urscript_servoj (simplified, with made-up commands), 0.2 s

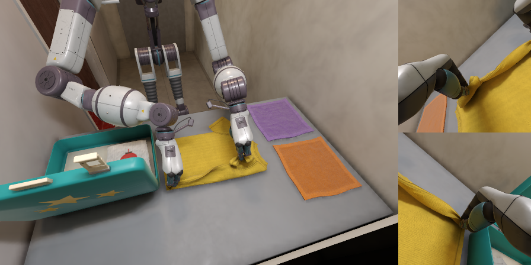R joints 61 31 -66 96 7 -75 65, 770 -96 47, 16 -15 -98, 98 -7 17, 0, tips 21 47 154, 25 66 155, 9 56 78. L joints 34 16 -17 104 3 -68 10, 765 179 94, 24 13 -96, -96 16 -22, 0, tips 21 -47 154, 25 -66 155, 9 -56 78. Torso joints 524. Base. Camera 1086 -107 690, -61 21 -76, 31 95 2
right: servoj([1.0692, 0.5370, -1.1584, 1.6695, 0.1192, -1.3157, 1.1286])
right: rq_move(255)
right: set_thumb([0.021, 0.047, 0.154])
right: set_index([0.025, 0.066, 0.155])
right: set_middle([0.009, 0.056, 0.078])
left: servoj([0.6011, 0.2781, -0.3001, 1.8076, 0.0585, -1.1886, 0.1704])
left: rq_move(255)
left: set_thumb([0.021, -0.047, 0.154])
left: set_index([0.025, -0.066, 0.155])
left: set_middle([0.009, -0.056, 0.078])
set_torso([0.524])
set_base([0.000, 0.000, 0.0000])

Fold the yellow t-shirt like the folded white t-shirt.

right: servoj([1.0608, 0.5414, -1.1596, 1.6776, 0.1032, -1.3113, 1.1391])
right: set_thumb([0.023, 0.061, 0.149])
right: set_index([0.027, 0.052, 0.151])
left: servoj([0.5709, 0.2710, -0.2908, 1.8271, 0.0284, -1.1740, 0.1972])
left: set_thumb([0.024, -0.076, 0.143])
left: set_index([0.031, -0.037, 0.143])
left: set_middle([0.009, -0.055, 0.079])
